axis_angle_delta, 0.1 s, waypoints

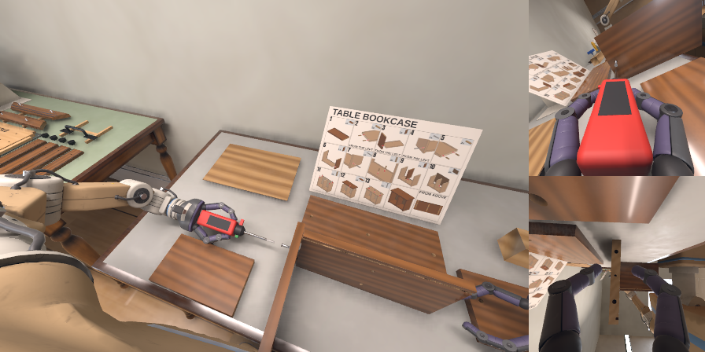R 400 -286 66, -11 84 -52, -99 -13 0, 44, tips 0 -30 146, 0 30 146. L 328 276 71, 17 -98 -10, -90 -11 -42, 34, tips 0 24 145, 0 -26 146. Base. Head 28 44. Camera 96 39 578, 63 34 -70, 47 -88 0

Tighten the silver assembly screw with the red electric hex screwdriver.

right position: -0.1 0.6 0.0; rotation: -0.79 0.03 -0.61 0.4; gripper: 4.3; thumb: 0.0 0.0 0.0; index: 0.0 0.0 0.1
left position: 0.1 -0.6 0.1; rotation: 0.98 0.07 0.19 0.3; gripper: 2.0; thumb: 0.0 -4.0 -2.2; index: 0.0 5.5 -3.7
base: 0.0 0.0 0.0
